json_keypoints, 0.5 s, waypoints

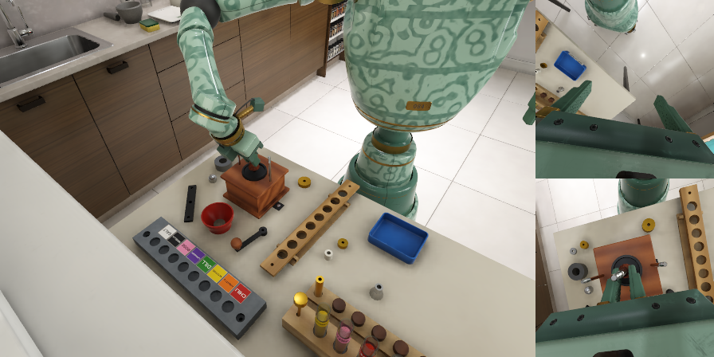R 316 -410 129, -37 24 -90, 54 84 0, 15. L 363 181 308, 0 1 -100, 0 100 1, 110. Base. Camera 917 -271 654, -71 -12 -70, -13 99 -4
{"right": {"points": [360.5, -438.7, 236.4, 306.4, -424.5, 128.8, 325.3, -395.2, 128.8]}, "left": {"points": [363.0, 179.9, 427.8, 362.9, 245.6, 308.2, 362.8, 115.6, 307.4]}, "base": [0.0, 0.0, 0.000]}

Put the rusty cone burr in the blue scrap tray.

{"right": {"points": [361.7, -428.3, 357.5, 311.7, -412.3, 249.2, 321.1, -394.7, 249.3]}, "left": {"points": [362.6, 180.1, 427.9, 362.5, 245.8, 308.3, 362.5, 115.8, 307.5]}}
